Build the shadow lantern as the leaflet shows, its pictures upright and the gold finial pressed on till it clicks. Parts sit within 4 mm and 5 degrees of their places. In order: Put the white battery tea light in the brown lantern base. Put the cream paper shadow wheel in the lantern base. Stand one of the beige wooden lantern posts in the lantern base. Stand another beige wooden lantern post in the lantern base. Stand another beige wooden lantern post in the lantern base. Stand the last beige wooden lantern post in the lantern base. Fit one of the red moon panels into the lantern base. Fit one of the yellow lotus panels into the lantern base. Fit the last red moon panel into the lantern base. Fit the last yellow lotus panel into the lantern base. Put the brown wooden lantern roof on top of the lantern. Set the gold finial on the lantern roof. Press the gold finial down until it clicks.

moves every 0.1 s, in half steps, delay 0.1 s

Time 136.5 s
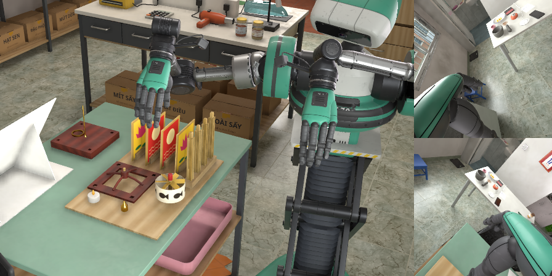C530 R479659562500600500481500402096t515488623i521606624m504606625r487607622l472604602e488669647 L567654522500600500520500598096t515512623i521394624m504394625r487393622l472396602e656625550

B490485537
B492488530
B494491523
B495494515
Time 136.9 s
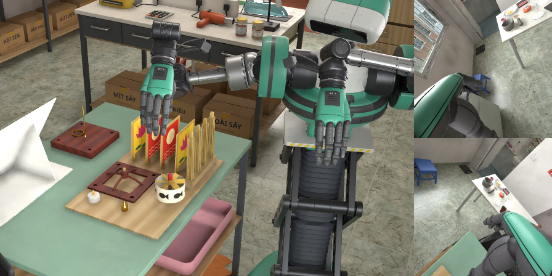C530 R482659554500600500490500400096t515488623i521606624m504606625r487607622l472604602e482669638 L574654522500600500510500599096t515512623i521394624m504394625r487393622l472396602e660625560

B497497508
hold
hold
hold
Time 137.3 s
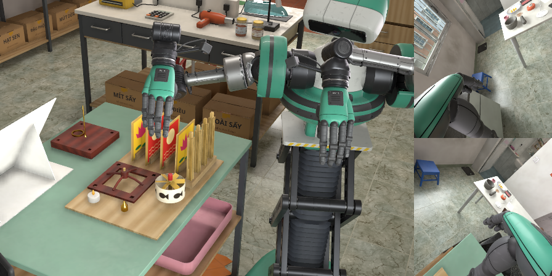C530 R483659552500600500493500400096t515488623i521606624m504606625r487607622l472604602e481669636 L576654523500600500508500600096t515512623i521394624m504394625r487393622l472396602e661625563

hold
hold
hold
hold
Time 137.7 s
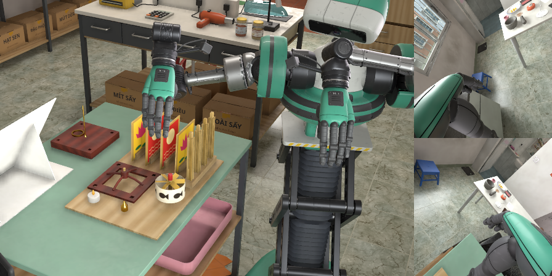C530 R483659552500600500493500400096t515488623i521606624m504606625r487607622l472604602e481669636 L576654523500600500508500600096t515512623i521394624m504394625r487393622l472396602e661625563

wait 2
R500500498500502498500
R501498494501504496500
R500498488503510491500
R499496480502516486500e497480494
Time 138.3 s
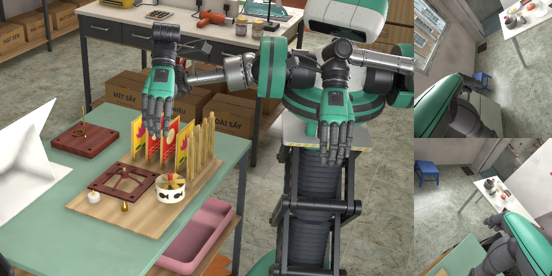C530 R483659552502600500491500400096t515488623i521606624m504606625r487607622l472604602e481668636 L576654523500600500508500600096t515512623i521394624m504394625r487393622l472396602e661625563

R496496474503522481500e497474492
R490494473504530477500
R481496473504538473500
R469494475503548469500e497458507
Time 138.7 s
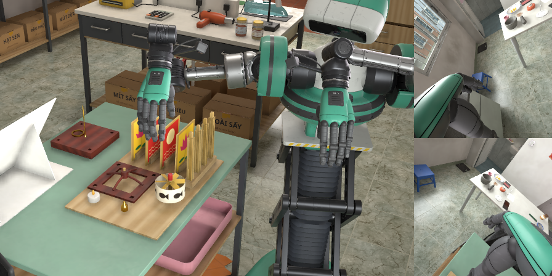C530 R483658547514599502477505403096t515488623i521606624m504606625r487607622l472604602e480662635 L576654522500600500508500600096t515512623i521394624m504394625r487393622l472396602e661625563

R454494477503556467500e497458509
R435490484500564464500e501452516
R416490494498572462500e500452526
R396490509496582462500e503454532
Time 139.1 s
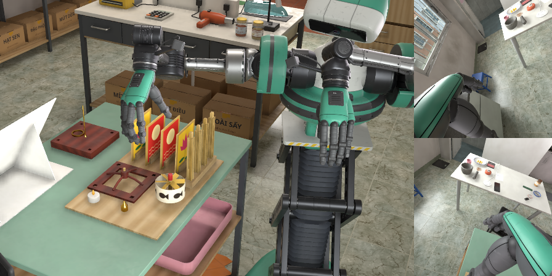C530 R475657542536593494445516418096t515488623i521606624m504606625r487607622l472604602e479652638 L576654522500600500508500600096t515512623i521394624m504394625r487393622l472396602e661625563

R375482527492590461500e507450541
R356482548488594461500e510452549
R344484574482596462500e511462555
R338482598478598463500
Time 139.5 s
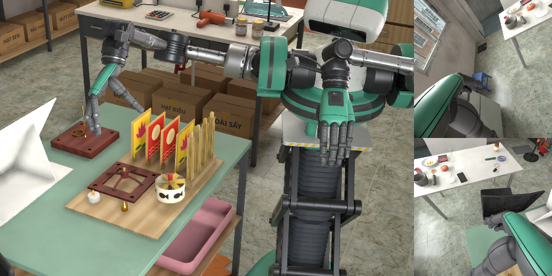C530 R451654546548580463414534462096t515488623i521606624m504606625r487607622l472604602e481643645 L576654522500600500508500600096t515512623i521394624m504394625r487393622l472396602e661625563

R338488622476598463500
R344492639474596464500
R357498653472590468500
R374504657471584472500
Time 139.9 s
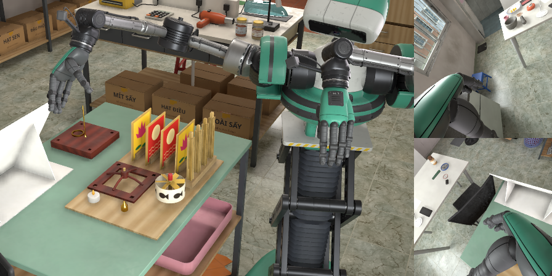C530 R417651568526559424418555514096t515488623i521606624m504606625r487607622l472604602e484637657 L576654523500600500508500600096t515512623i521394624m504394625r487393622l472396602e661625563

R394508655474574476500
R414512644476564480500
R436514626481554483500
R454514601484542488500
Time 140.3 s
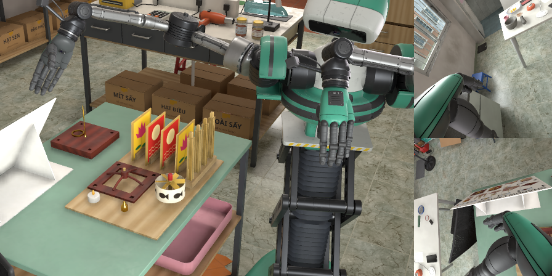C530 R393651599490540409445574539096t515488623i521606624m504606625r487607622l472604602e488637668 L576654523500600500508500600096t515512623i521394624m504394625r487393622l472396602e661625563

R471510570489530492500
R486506537495516495500
R496502513500506498500
hold
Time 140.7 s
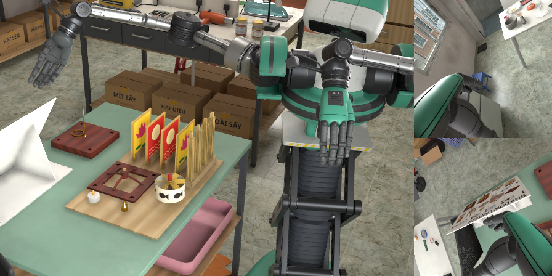C530 R386653615472533410459581543096t515488623i521606624m504606625r487607622l472604602e489638672 L576654523500600500508500600096t515512623i521394624m504394625r487393622l472396602e661625563

hold
hold
hold
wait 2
B498500500
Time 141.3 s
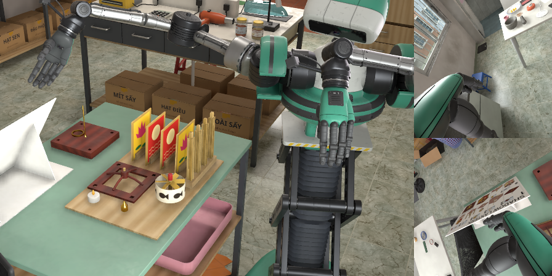C530 R386654615471534410459580543096t515488623i521606624m504606625r487607622l472604602e490638672 L576654523500600500508500600096t515512623i521394624m504394625r487393622l472396602e661625563

B496500500
B494499500
B493499500
B491499500
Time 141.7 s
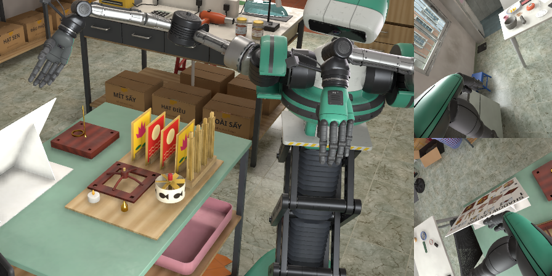C530 R386653617471534410459580544096t515488623i521606624m504606625r487607622l472604602e490638673 L576654524500600500508500600096t515512623i521394624m504394625r487393622l472396602e661625564

B490499500
B489499500
B489499500
B490499500
